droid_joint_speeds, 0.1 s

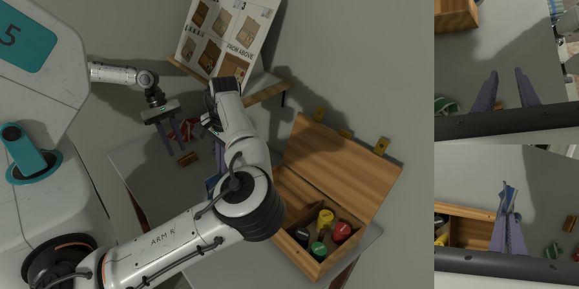R joints 117 23 -101 89 -64 87 -121, 461 -65 247, 0 7 -100, -8 99 7, 5. L joints 112 61 -114 107 123 -64 -54, 439 190 160, 0 -50 -87, -100 -1 0, 35. Torso joints 321. Base. Camera 143 -538 818, 41 65 -64, 82 -58 -5

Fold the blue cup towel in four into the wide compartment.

[-0.12, -0.01, 0.00, -0.46, -0.04, 0.09, -0.37, 0.95, 0.01, 0.00, 0.00, 0.01, 0.00, 0.00, 0.01, 0.73, -0.001, 0.000, 0.000, 0.00]
